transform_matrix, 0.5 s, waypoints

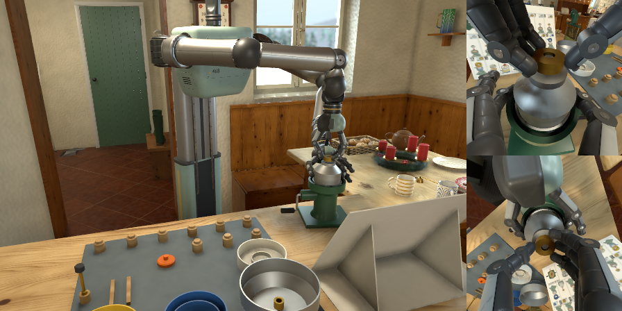R 589 84 243, 2 -3 -100, 81 59 0, 30, tips 0 -24 145, 23 16 145, 0 24 147, -23 16 145. L 588 86 172, 65 -68 -33, -72 -70 1, 84, tips 0 52 145, 23 -78 145, 0 -49 147, -23 -78 145. Base. Camera 1231 -857 607, -74 60 -31, 63 77 -2
right matrix: -0.588 0.809 0.020 0.589 0.808 0.588 -0.029 0.084 -0.035 -0.001 -0.999 0.243; gripper: 0.030; thumb: 0.000 -0.024 0.145; index: 0.023 0.016 0.145; middle: 0.000 0.024 0.147; ring: -0.023 0.016 0.145
left matrix: 0.241 -0.717 0.654 0.588 -0.232 -0.697 -0.679 0.086 0.942 0.012 -0.334 0.172; gripper: 0.084; thumb: 0.000 0.052 0.145; index: 0.023 -0.078 0.145; middle: 0.000 -0.049 0.147; ring: -0.023 -0.078 0.145
base: 0.000 0.000 0.000

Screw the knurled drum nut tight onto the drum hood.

right matrix: 0.021 1.000 0.022 0.589 0.999 -0.020 -0.030 0.084 -0.030 0.022 -0.999 0.242; gripper: 0.015; thumb: 0.000 -0.014 0.142; index: 0.023 0.017 0.145; middle: 0.000 0.012 0.143
left matrix: 0.243 -0.719 0.651 0.588 -0.244 -0.695 -0.676 0.086 0.939 0.005 -0.345 0.172; gripper: 0.069; thumb: 0.000 0.028 0.143; middle: 0.000 -0.013 0.141
